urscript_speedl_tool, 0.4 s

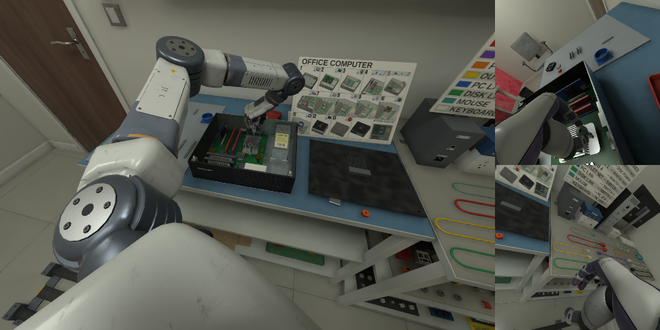R 454 321 -6, 0 100 0, 71 0 70, 37, tips 15 20 124, 24 73 125, 6 73 125, -10 40 66, -22 39 60. L 26 432 584, 0 100 1, 100 0 -2, 5, tips 17 -33 124, 17 -61 126, 7 -45 62, -10 -43 56, -22 -42 51. Base. Head 45 48. Camera 507, 0 74 67, 100 0 0

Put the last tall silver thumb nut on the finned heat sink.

speedl(in_tool([0.000, 0.000, 0.000, 0.00, 0.00, 0.00]), a=5) # right
rq_move(156) # right
set_thumb([0.000, 0.000, 0.000]) # right
set_index([0.000, 0.000, 0.000]) # right
set_middle([0.000, 0.000, 0.000]) # right
set_ring([0.000, 0.000, 0.000]) # right
set_little([0.000, 0.000, 0.000]) # right
speedl(in_tool([0.001, -0.001, 0.016, 0.00, 0.00, 0.00]), a=5) # left
rq_move(255) # left
set_thumb([0.000, 0.000, 0.000]) # left
set_index([0.000, 0.000, 0.000]) # left
set_middle([0.000, 0.000, 0.000]) # left
set_ring([0.000, 0.000, 0.000]) # left
set_little([0.000, 0.000, 0.000]) # left
set_base([0.000, 0.000, 0.000])
set_head([0.00, 0.00])
